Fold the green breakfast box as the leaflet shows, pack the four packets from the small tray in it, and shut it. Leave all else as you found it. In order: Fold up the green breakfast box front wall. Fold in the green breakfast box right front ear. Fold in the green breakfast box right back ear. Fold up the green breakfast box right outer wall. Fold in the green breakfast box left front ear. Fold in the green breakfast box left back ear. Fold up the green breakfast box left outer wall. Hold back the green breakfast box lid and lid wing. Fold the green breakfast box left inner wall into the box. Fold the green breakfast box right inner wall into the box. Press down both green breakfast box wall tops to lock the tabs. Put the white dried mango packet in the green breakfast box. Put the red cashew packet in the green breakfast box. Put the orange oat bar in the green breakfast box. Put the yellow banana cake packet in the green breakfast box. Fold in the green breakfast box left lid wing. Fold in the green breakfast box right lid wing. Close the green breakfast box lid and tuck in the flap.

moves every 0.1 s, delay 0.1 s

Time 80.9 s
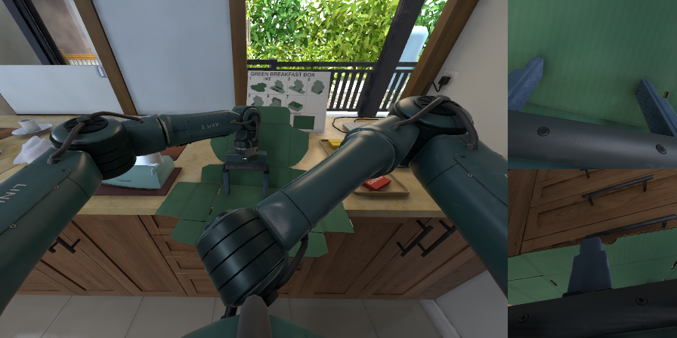C536 R497591294503590544400500506000e559531310 L493594343499595470400500506100e436539312 E500536

R497512505503501500500
R494522509505502500500
R493527511506503500500
R494524511507504499500
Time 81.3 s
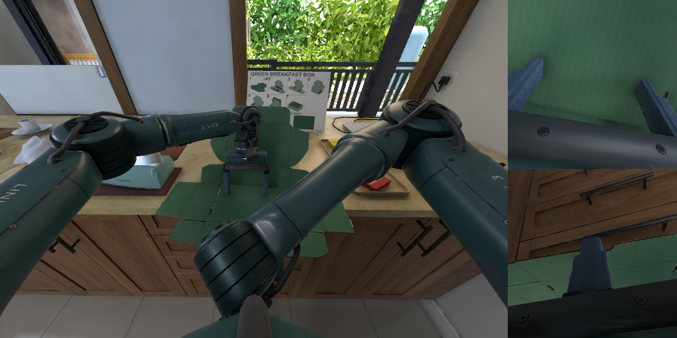C536 R495597296504587549400500508000e554535311 L493594343499595470400500506100e436539312 E500536

R495506511507502499500
R496487511506500500500e494481496
R496478512504500500500e499470494
R495478513e502474494
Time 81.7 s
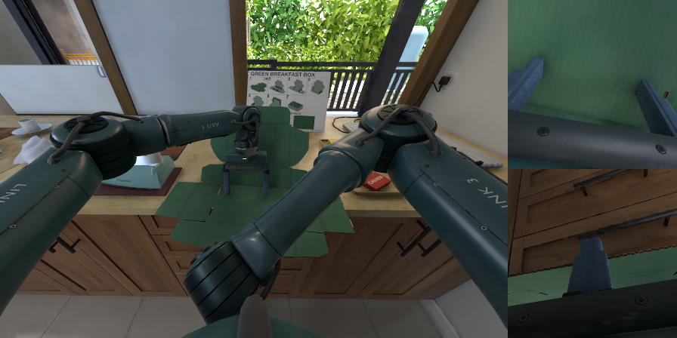C536 R493598300506582556401500511000e550529310 L493594343499595470400501506100e436539312 E500536

R494478518e507484496 L499515500
R493480521
R493481523
R492483525502500501500
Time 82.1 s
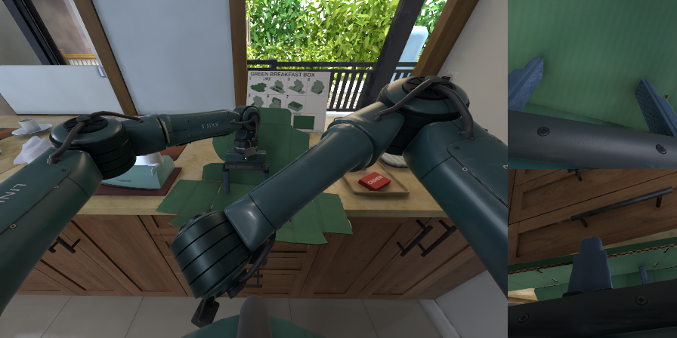C536 R491589305507582556401501511000e552524308 L493594344499596471400500506099e436539312 E500536

R492486526503500501500
R494489526504500500500
R497493527504500500500
R499499528505500500500
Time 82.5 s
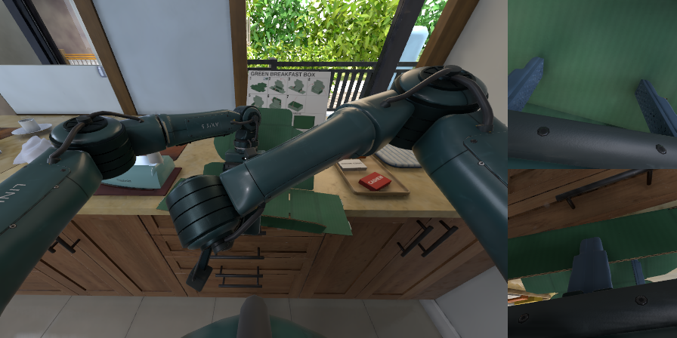C536 R488584314507580559401500512000e554522308 L493594343499596471400500506099e436539312 E500536

R501505527505499499500
R502509525505499499500
R502509518
R501507511
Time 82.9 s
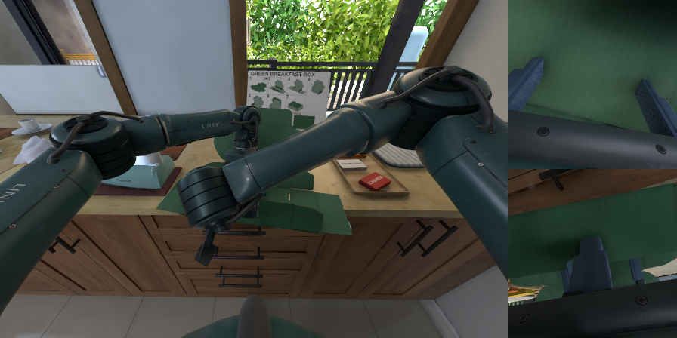C536 R488586324507576565401500511000e555523308 L493594343499596471400500506099e436539312 E500536

R501505506501500500500
hold
hold
hold
